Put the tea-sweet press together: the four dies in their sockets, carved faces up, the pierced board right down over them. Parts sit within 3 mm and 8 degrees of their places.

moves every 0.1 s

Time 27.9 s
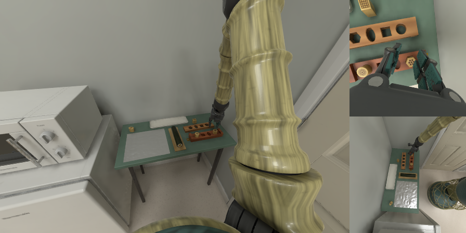C536 R575638424508594534597500477041e542482347 E469535

R470492534500485500500e481508507
R469496536500485500500e488510511
R468501536500484500500
R468504535500484501500
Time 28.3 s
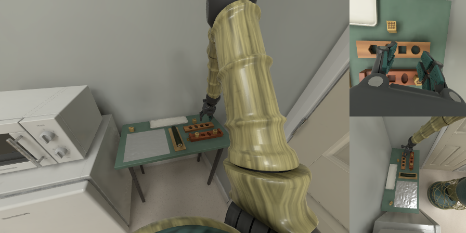C536 R560635441500594534600499503059e535486352 E469535

R469506534500485501500
R472507533500485500500
R476507527501487500500
R483506519501492501500e507511510
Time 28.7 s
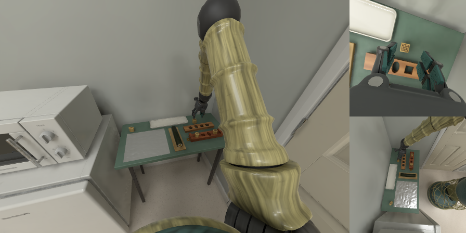C536 R548639454493594533597499524060e532494358 E469535

R490503510501496501500e507506506
hold
R499499500500499500500
hold
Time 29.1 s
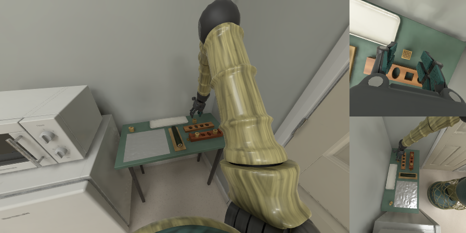C536 R546639457491594532596500528060e533496360 E469535

hold
R499503500
R499507500
R500514500
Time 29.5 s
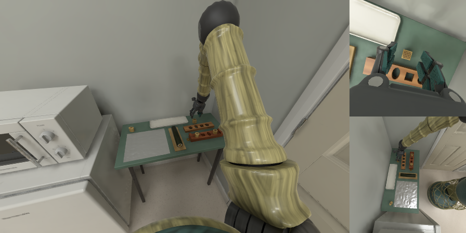C536 R545641458491594532596500528059e533497361 E469535

R500519500
R501522500
R500521500
R500516500
